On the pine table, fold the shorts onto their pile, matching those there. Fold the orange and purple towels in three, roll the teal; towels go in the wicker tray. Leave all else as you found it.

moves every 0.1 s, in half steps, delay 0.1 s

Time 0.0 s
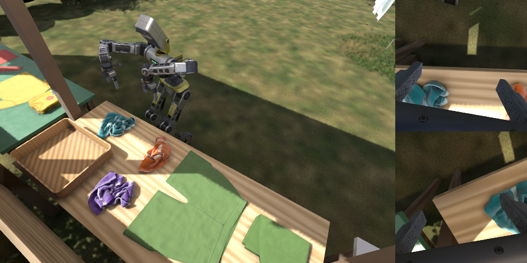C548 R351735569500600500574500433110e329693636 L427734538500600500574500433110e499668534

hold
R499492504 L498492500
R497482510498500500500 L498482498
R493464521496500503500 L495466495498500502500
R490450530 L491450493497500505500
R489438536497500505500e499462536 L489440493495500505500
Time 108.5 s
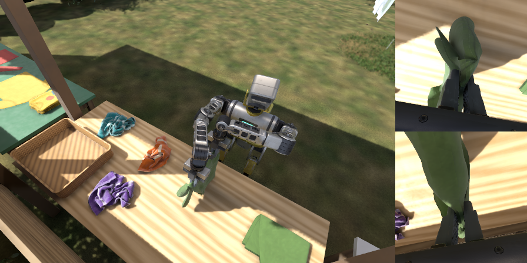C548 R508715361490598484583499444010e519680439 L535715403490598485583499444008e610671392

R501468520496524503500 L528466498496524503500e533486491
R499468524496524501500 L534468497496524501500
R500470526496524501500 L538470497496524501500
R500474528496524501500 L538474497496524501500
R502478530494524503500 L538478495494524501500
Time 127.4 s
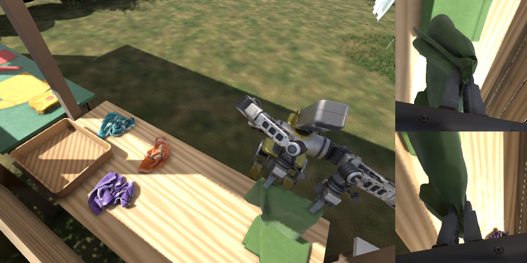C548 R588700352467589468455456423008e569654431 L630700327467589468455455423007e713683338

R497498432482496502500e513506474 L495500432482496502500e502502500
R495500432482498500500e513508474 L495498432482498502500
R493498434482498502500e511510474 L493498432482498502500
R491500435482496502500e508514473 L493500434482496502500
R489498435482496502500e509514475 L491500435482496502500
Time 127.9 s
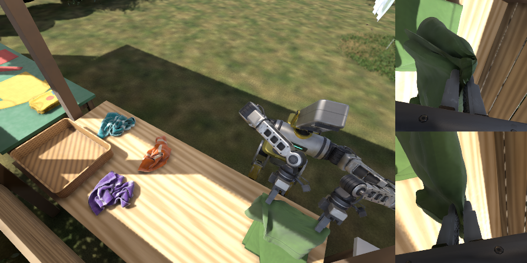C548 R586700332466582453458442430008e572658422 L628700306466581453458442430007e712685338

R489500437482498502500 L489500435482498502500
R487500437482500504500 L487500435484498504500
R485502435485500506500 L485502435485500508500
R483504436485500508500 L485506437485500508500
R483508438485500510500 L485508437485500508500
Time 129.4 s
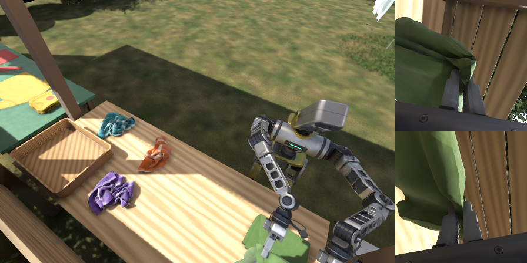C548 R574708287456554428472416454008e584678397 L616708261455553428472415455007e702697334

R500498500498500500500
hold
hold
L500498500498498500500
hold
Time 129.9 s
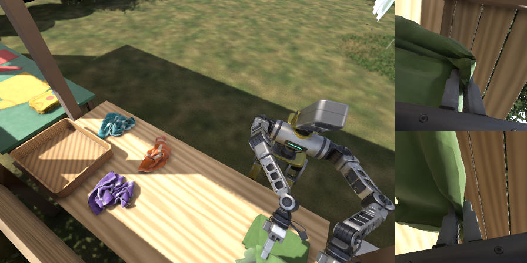C548 R574708287456553428473415454008e584678397 L616708261455553428472415455007e702697334

R498498500
R498496500
hold
hold
hold
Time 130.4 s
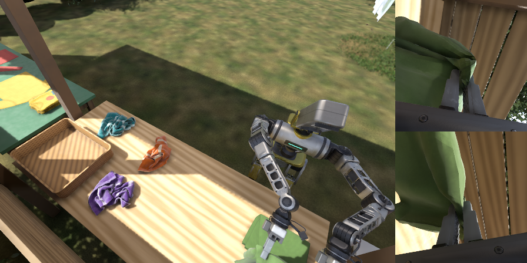C548 R573708287456553428473415454008e584678397 L616708261456553427472415455007e702696334

hold
hold
hold
hold
hold
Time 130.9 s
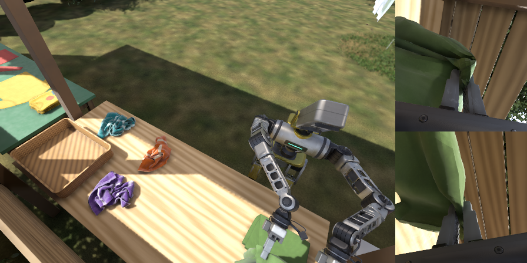C548 R573708287456553428473415454008e584678397 L616708261456553427472415455007e701696334

hold
hold
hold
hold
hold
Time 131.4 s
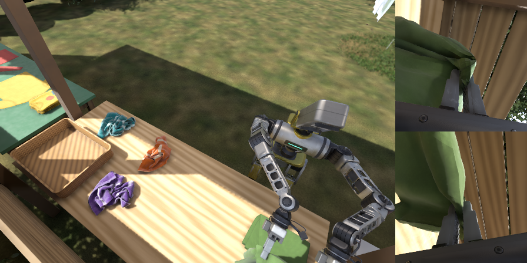C548 R573708287456553428473415454008e584678397 L616708261456553427472415455007e701696334

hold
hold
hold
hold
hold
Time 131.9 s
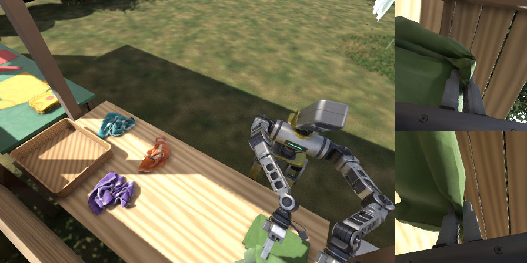C548 R573708287456553428473415454008e584678397 L616708261456553427472415455007e702696334

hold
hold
R503504504 L503504504
R505512507 L505512507
R506520513 L508520511
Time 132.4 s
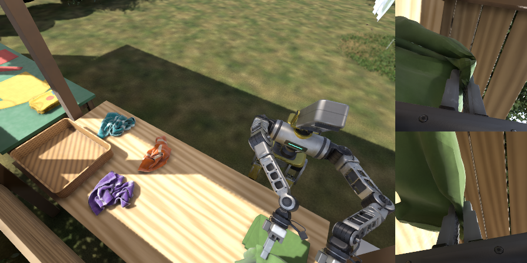C548 R574709287456553428473415454008e584678398 L616708262456553427473415455007e702697334

R508524517 L510526515
R511528519 L511530519
R513532520 L513534518
R511534521e483502506 L513534518
R511534519 L513534518
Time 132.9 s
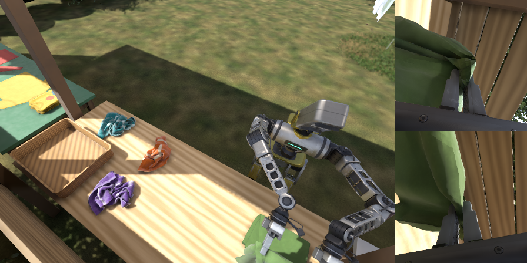C548 R576716292456553428473415455008e581676400 L619716266456553427473415455007e708700333

R511536519 L511536519
R511534519 L511536519
R511534519 L513536518
R511534519e488508502 L513534518e520508501
R511534521e482516499 L513534518
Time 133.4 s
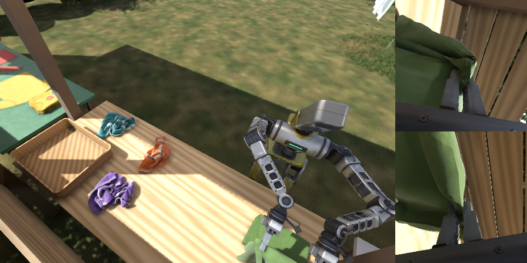C548 R579726297456553428473415454008e578676401 L622726271456553427473415455007e713705333

R511532521 L511534519
R513532520 L513532520
R513532522 L513530522
R513530524 L515530522
R513528524 L515530524
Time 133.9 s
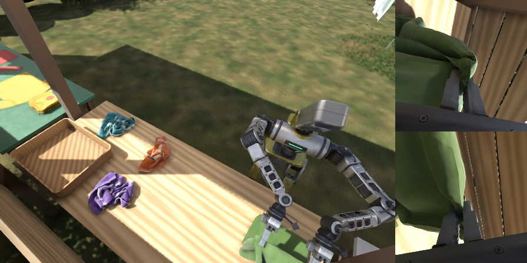C548 R583735302456553428473415455008e575679401 L625734277456553427473415455007e719708334

R515528524 L515528524
R516528526 L516528526
R516526528 L516526526
R516524528 L518524528
R516524526 L518524526
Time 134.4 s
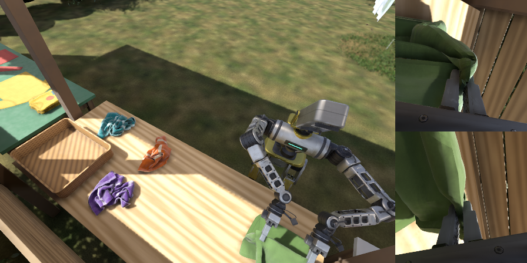C548 R587742310456553428473415455008e574679401 L630743284456553427472415455007e725712335

R515522524 L515522524
R513516520 L511516519
R508510515 L508510513
R505506507 L505504507
hold
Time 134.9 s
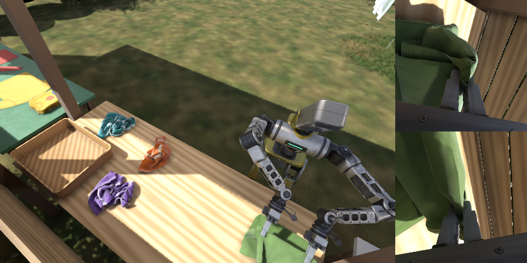C548 R590746315456553428472415455008e574680401 L632746289456553427473415455007e728714336

hold
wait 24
R503502506 L503504504
R506506511498500500500 L507508509
R510512517 L512512516
R513518522 L515516520498500502500
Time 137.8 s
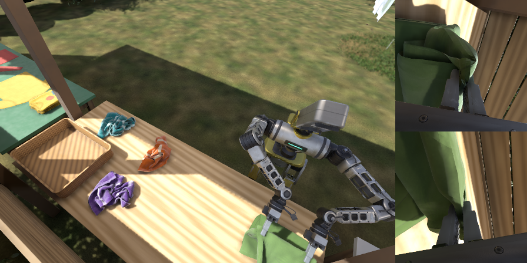C548 R591747316456553427473415455008e574680401 L633747290456553427473415455007e730715337

R516520526498500500500 L515520524
R516520526e509500495 L516522526498500500500
R516522526498500502500 L516522528498500500500
R516522526 L516524526
R516526528 L516526526498500500500
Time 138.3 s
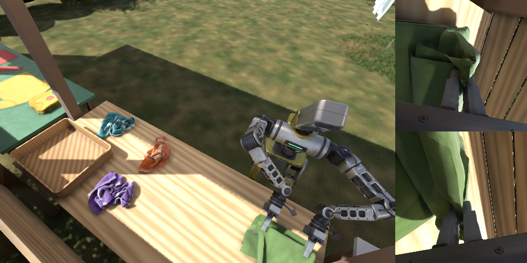C548 R595753323455551427474414456008e576681400 L638753297455551427473414456007e734718339

R516524526498500500500 L515524524
R515524524 L515524524498500502500
R515526524498500502500 L515524524e511504507
R513526524496500503500 L515526524496498501500e511506505
R513526524 L515526522496498501500
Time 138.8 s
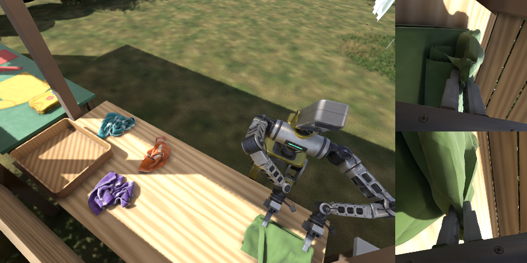C548 R599760330455550426474413457008e578685397 L642760304454550426474413457007e738720341

R513528522496500501500 L515528522496500503500
R513528522 L513528522
R513528522498502502500 L513530520
R513528520498502502500 L513530520498500500500
R513528518496500503500 L513528518496500503500
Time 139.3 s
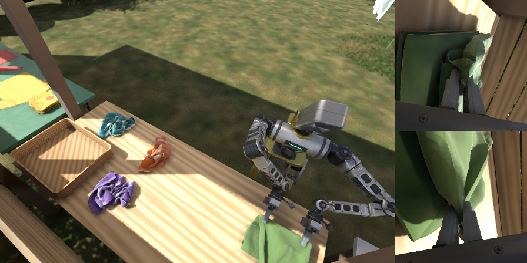C548 R603767336454548425475412459008e581690394 L645767310454548425475412459007e740725343

R511526519 L510526517
R508520515 L508520513498498500500
R505514509498500500500 L507516509
L503510506500500500500
R500504502
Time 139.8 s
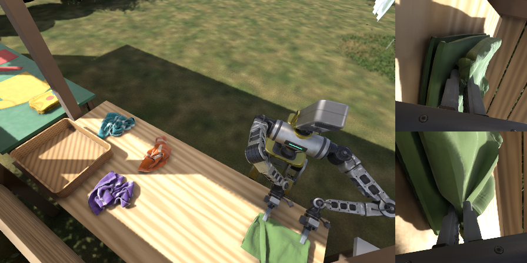C548 R605772339454545424476411461008e583695392 L648773314454545424477411461007e741727344

hold
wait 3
R500498500500500500510 L502498500500500500510
R502496502500500500511 L502496500500500500512
R503494504 L502494502
R503494504500500500510 L501494504500500500509
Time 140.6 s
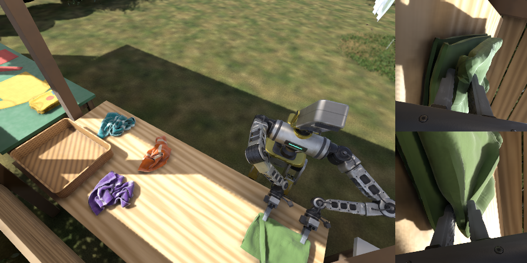C548 R606772340454545424476411461019e583694392 L648772314453545424476411461019e742727345

R500494502 L500494502
R500496502500500500509 L500496502500500500510
R502496502 L503496504
R502496502 L503496504
R502496502
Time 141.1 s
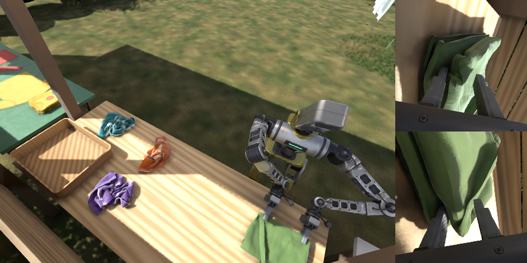C548 R606771340454545424476411461037e583693392 L648771314453545424477411461038e742727345

hold
hold
hold
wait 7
R505498509506500497500e502490502 L505500509506500497500
R511496521511500494503 L513498520511500492503
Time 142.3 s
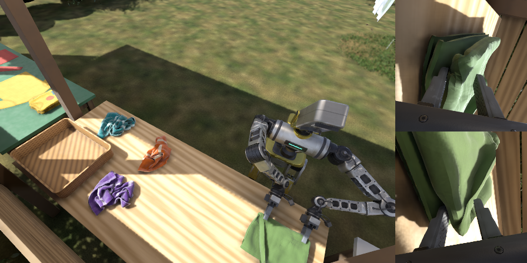C548 R606770341454546424476411461037e583693392 L648771315454546424476411461038e742727345

R516494528517500490500 L518492528517500490500
R521494531522500487500 L519492532522500487500
R521492531528500484500 L519490534526500484500
R519490532530500482504 L518488530528500482503
R514484526530500482500 L516484526530500482500
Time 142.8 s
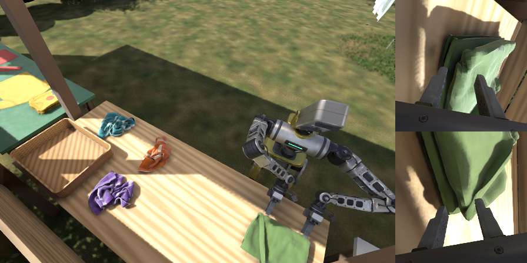C548 R611768349461567437465426443044e577687396 L654768323461567436465425443044e745720345

R513476520528500484505 L513478522530500482505
R513458518528500484500 L513460518528500484500
R510442517526500482505 L510442515528500484506
R508430515526502482500e479482525 L508430515528500484500e484452488
R508426513526500484506e479466535 L506426515528500482505
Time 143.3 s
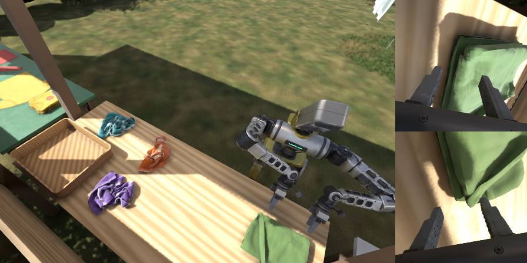C548 R615756354473586456455449427054e569680404 L657756328473586456455448427055e743711343

R508430511526498484500 L508432513526498484500
R506438511524496487504 L506440513524496487504
R501448508519488493500 L506448511519484493500
R497456505512478500504 L503456510512472500504
R495460507508474503500 L503460508508468503500
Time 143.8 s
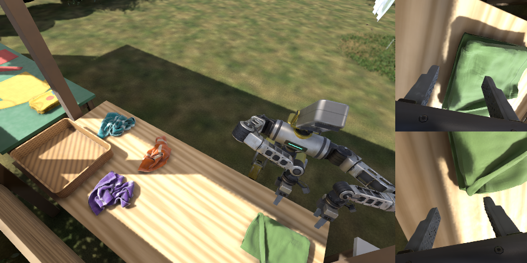C548 R615741357483594471457467416068e565675410 L658741331483594471458467416068e738704341

R493462507508472503504 L503462506509466505504
R491462509508472503500 L501462506509466505500e486476498
R489462512506472503504 L501462506506466503504e488474498
R488462514506472503500 L501464508506466503500
R486464514506472503504 L501464508509468505504
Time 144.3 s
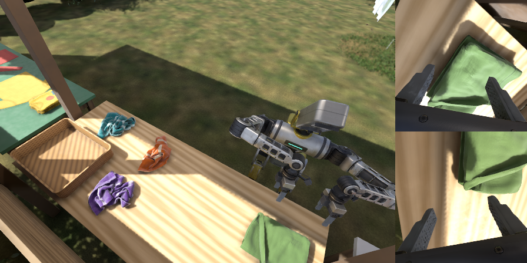C548 R613729360488596475483473405076e561673416 L659729333489596474491473404076e734697340

R484466514508472503500 L501466506509468505500
R480466517508472503504 L501466506506466503504
R478468519508472501500 L499466506506466503500
R479470521506474503504 L499468508508468503504e493470505
R477472521506474503500 L501472508509468505500e498460512
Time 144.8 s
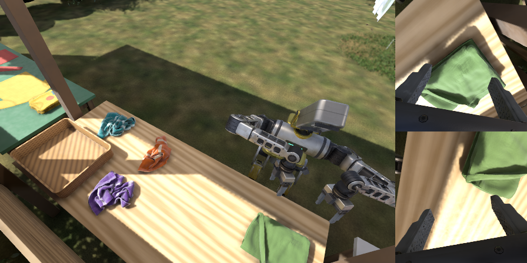C548 R608720364492597479509479403088e556673421 L659720335493597478521480404088e730691340

R475472524508472503504 L501472508507466505504e498464512
R471472524508472503500 L499474508506466503500e493472507
R469476526506472503504 L497476506508466503505e493474507
R469478526506472503500 L497478506509468505500e493476507
R470480528508472503504 L497480508507468505504
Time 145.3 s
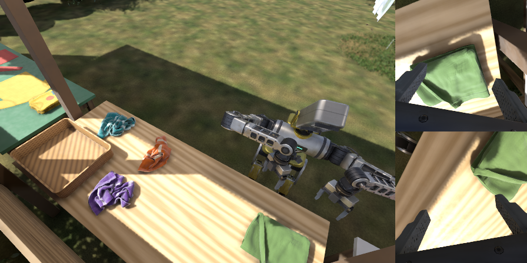C548 R600713371495598483534486407096e551674428 L658714337495599484550488414097e729683342

R465482527508474503500 L497482508506466503500
R464486529508474503504 L497484506508466503504
R462488532506472503500 L495488507509468505500
R462490532506472503504e482508533 L495490507507468505503
R462492532508474503500e484506532 L495492507506468503500
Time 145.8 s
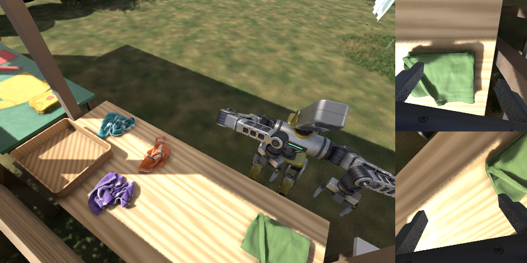C548 R591710379496599489557493418108e546677435 L657710339496599489575496433108e727681343

R464494529506476503500e488502530 L495496507506472503500
R470498520504482501500e489502526 L497498505506478503500
R480500515504488501500 L498500502504484501500
R491500507 L498500502
hold
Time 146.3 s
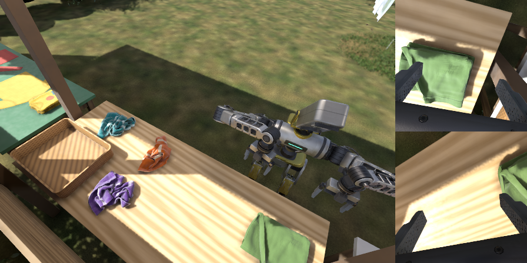C548 R584709384496600493569498427108e543678441 L657709340496600493586500448108e727680343

hold
R500500500
hold
B500500497
B500500491
B500500484
B500500477
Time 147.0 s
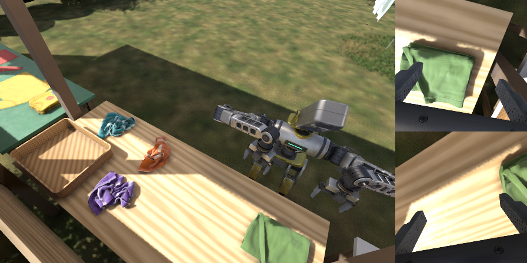C548 R583709386495600493567498426108e543678444 L655709340495600493584500446108e724680342

B500500471
R500500502 L498500500 B500500465
B500500459
B500500453
R498500500 B500500447
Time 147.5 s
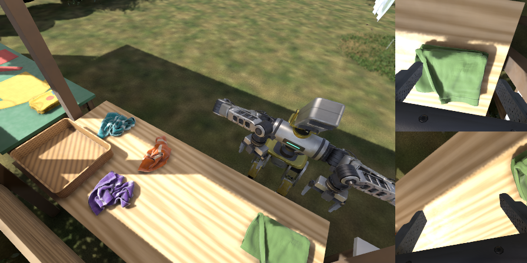C548 R576709396495600493557498418108e544678460 L641709342495600493577500436108e709680334

B500500442
B500500438
B500500433
L498500500 B500500429
R500500502 B500500425
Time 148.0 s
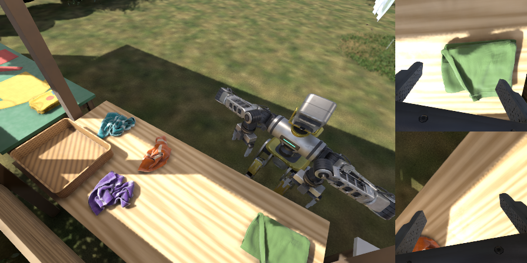C548 R568709415493600495540498408108e549678482 L621709348493600495562500422108e688680327

B500500422
B500500420
B500500418
B500500416
B500500414
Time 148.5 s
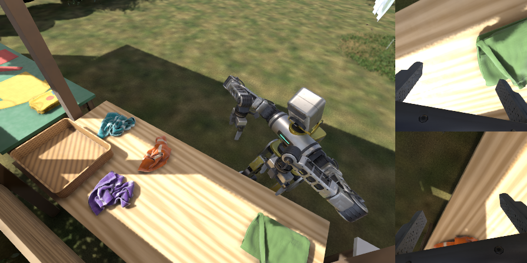C548 R563709443492600497512498401108e564678513 L595709364492600497537500407108e653679325

B500500414
B500500414
B500500414
B500500415
B500500417
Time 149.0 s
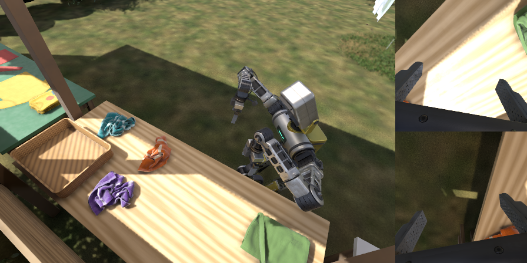C548 R569709477491600500476498403108e597678545 L571709392492600500503500400108e608679337

B500500419
B500500421
B500500424
B500500427
B500500431
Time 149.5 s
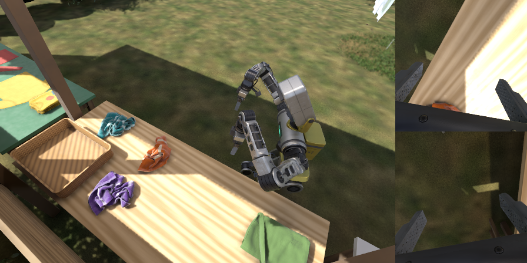C548 R583709503492600502449498414108e629678559 L560709421492600502473500404108e579679357

B500500435
B500500440
L500500498 B500500446
B500500451
B500500456
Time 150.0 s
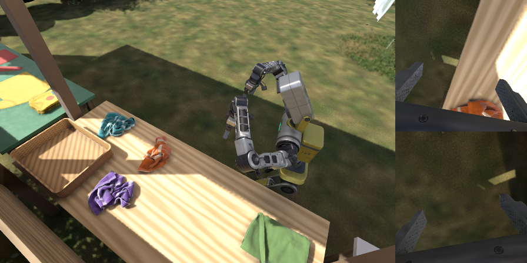C548 R596709518492600504432498426108e650678563 L557709443492600504454500411108e565679373

R498500498 B500500462
B500500468
B500500475
B500500481
L500500498 B500500488
